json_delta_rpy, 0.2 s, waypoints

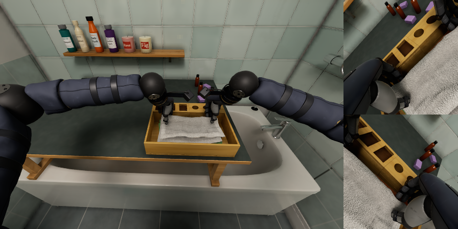R 554 -166 92, -6 0 -100, 98 17 -6, 25, tips 15 27 125, 21 67 126, 4 67 125, -12 67 122, -28 69 109. L 550 16 90, -5 1 -100, -97 23 5, 26, tips 14 -26 124, 21 -68 125, 4 -68 125, -13 -68 122, -28 -70 109. Base. Head 0 40. Camera 135 0 462, 76 0 -64, 0 -100 0

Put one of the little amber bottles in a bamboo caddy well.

{"right": {"position": {"x": 2.4, "y": -0.1, "z": 6.6}, "thumb": {"thumb_x": 0.1, "thumb_y": -0.3, "thumb_z": 0.0}, "index": {"index_x": -0.1, "index_y": -0.8, "index_z": 0.0}, "middle": {"middle_x": 0.0, "middle_y": -0.7, "middle_z": 0.0}, "ring": {"ring_x": 0.3, "ring_y": -0.7, "ring_z": -0.1}, "little": {"little_x": 0.0, "little_y": 0.2, "little_z": 0.0}}, "left": {"position": {"x": 3.9, "y": -0.1, "z": 7.4}, "grip": 0.28, "thumb": {"thumb_x": 0.3, "thumb_y": -0.5, "thumb_z": 0.0}, "index": {"index_x": 0.0, "index_y": 0.8, "index_z": 0.0}, "middle": {"middle_x": 0.1, "middle_y": 0.7, "middle_z": -0.1}, "ring": {"ring_x": 0.0, "ring_y": 0.8, "ring_z": -0.1}, "little": {"little_x": 0.1, "little_y": 0.5, "little_z": 0.0}}, "base": {"forward": 0.1, "left": 0.0, "turn_left": 0.0}, "head": {"pan": 0.1, "tilt": 0.1}}
